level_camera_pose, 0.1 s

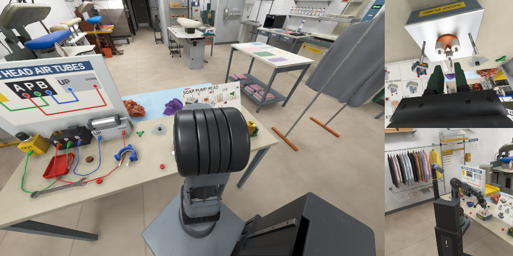R -31 523 469, -13 91 40, -95 0 -32, 25. Base. Head -48 45. Camera 665, 0 71 70, 100 0 0
R492631367487591540405500468025 B500500500 E500500

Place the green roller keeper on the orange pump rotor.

R481627372488593535407502463065 E501500
